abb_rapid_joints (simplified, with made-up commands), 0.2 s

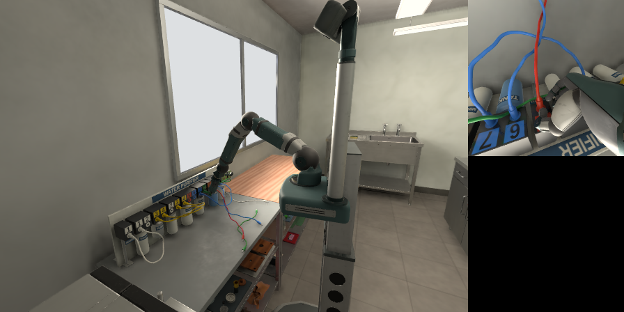R joints 18 56 93 -6 -134, 681 -240 190, 64 -66 -39, 10 57 -81, 9, tips 17 30 106, 17 66 108, 6 42 71. Torso joints 794. Base. Camera -8 1002 768, 37 -90 -25, -93 -37 -4
MoveAbsJ [17.8,55.9,93.5,-6.2,-134.0], v10, fine, tool0;
g_MoveTo 9.0;
Set_thumb [17.3,29.7,106.3];
Set_index [17.4,65.6,107.7];
Set_middle [6.0,41.8,71.4];
Set_torso [793.5];
Set_base [0.0,0.0,0.0];

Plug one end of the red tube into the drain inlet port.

MoveAbsJ [18.6,55.1,96.5,-8.8,-135.8], v60, fine, tool0;
g_MoveTo 14.4;
Set_thumb [17.4,29.2,106.3];
Set_index [17.3,63.9,107.2];
Set_middle [5.0,53.8,82.4];
Set_torso [792.6];
Set_base [0.0,0.0,0.1];
